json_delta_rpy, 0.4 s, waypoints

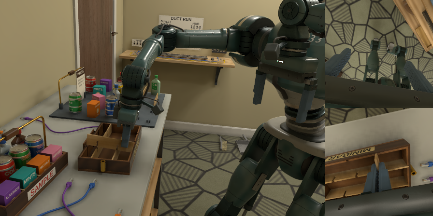R 550 -185 890, 9 -6 -99, 56 83 0, 3. L 321 145 1092, 0 0 -100, 0 -100 0, 110. Base. Camera 868 539 1304, -49 -80 -35, -86 50 6

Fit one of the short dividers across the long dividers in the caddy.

{"right": {"position": {"x": 0.8, "y": -0.4, "z": -3.9}, "rotation": {"roll": 2.1, "pitch": 3.5, "yaw": -0.1}, "grip": 0.00}}
